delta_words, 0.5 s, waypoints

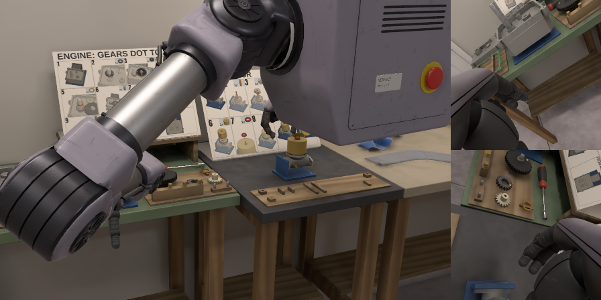R 180 461 1528, 25 97 -1, -96 25 10, 46, tips 15 17 124, 23 78 125, 5 78 126, -11 40 66, -27 38 59. L -221 479 917, 0 100 0, 50 0 -87, 96, tips 15 12 123, 26 -105 124, 5 -106 125, -16 -106 122, -40 -102 103. Base. Camera 597, 1 32 95, 100 -2 0

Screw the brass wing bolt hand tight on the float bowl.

R right 25 up 6 away 6 tipaway 4 cw 32 tipleft 8 close 26t500513500i499485500m500487500r500500500l500500500 L right 0 B500500500
